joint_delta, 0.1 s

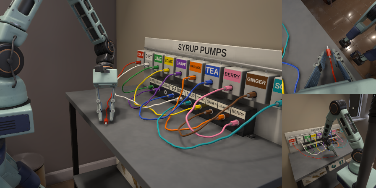R joints -25 27 -16 126 -25 47 142, 358 -58 886, -18 -46 -87, -93 37 -1, 27. Torso joints 336. Base. Camera 49 -891 1221, 47 84 -27, 88 -48 2

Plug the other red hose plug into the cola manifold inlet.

R500501500500500500500473 B500500500
